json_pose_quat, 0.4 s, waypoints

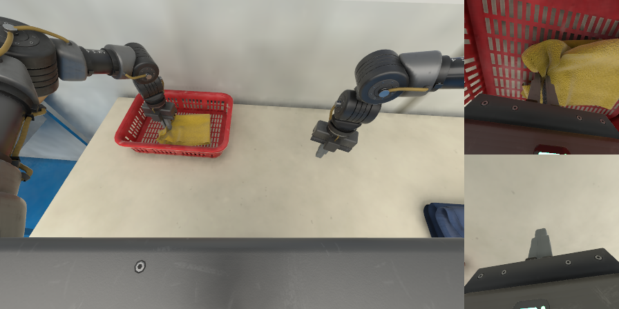R 439 -298 892, 0 0 -100, -42 -91 1, 0. L 613 272 830, 0 0 -100, -16 -99 -1, 7. Base. Head 0 58. Camera 119 0 1396, 53 0 -85, 0 -100 0
{"right": {"position": [0.439, -0.298, 0.892], "rotation": [0.003, 0.977, -0.215, -0.001], "gripper": 0.000}, "left": {"position": [0.613, 0.272, 0.830], "rotation": [0.002, -0.997, 0.081, -0.001], "gripper": 0.007}, "base": [0.000, 0.000, 0.000], "head": [0.001, 1.012]}

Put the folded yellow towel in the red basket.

{"left": {"position": [0.616, 0.289, 0.825], "rotation": [0.003, -0.997, 0.081, -0.001], "gripper": 0.045}}
